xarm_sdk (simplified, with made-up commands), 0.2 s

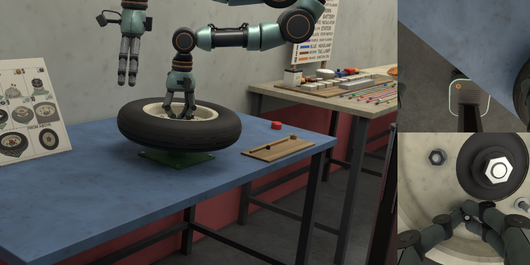R 524 -213 138, 0 0 -100, -88 -48 0, 0, tips 0 -9 145, 12 6 146, -12 9 146. L 637 91 314, 0 0 -100, 0 -100 0, 126, tips 0 75 145, 12 -74 147, -12 -74 147. Base. Camera 506 1303 528, -3 -96 -27, -100 1 9
right.set_servo_cartesian([523.9, -213.0, 137.9, 179.9, -0.1, -61.4])
right.set_gripper_position(0)
right.move_thumb(0.0, -9.3, 145.5)
right.move_index(11.5, 6.5, 146.5)
right.move_middle(-11.5, 8.8, 145.8)
left.set_servo_cartesian([637.4, 90.7, 314.5, -179.9, 0.1, 0.1])
left.set_gripper_position(850)
left.move_thumb(0.0, 75.1, 145.5)
left.move_index(11.5, -74.1, 146.5)
left.move_middle(-11.5, -74.1, 146.5)
base.move(0.0, 0.0, 0.0)

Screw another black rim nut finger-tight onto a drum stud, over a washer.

right.set_servo_cartesian([524.2, -214.4, 136.7, 179.9, 0.0, -76.4])
right.set_gripper_position(1)
right.move_thumb(0.0, -7.8, 145.0)
right.move_index(11.5, 5.5, 146.0)
right.move_middle(-11.5, 7.9, 145.4)
left.set_servo_cartesian([637.6, 90.6, 314.3, -180.0, 0.2, 0.1])
base.move(0.0, 0.1, 0.0)
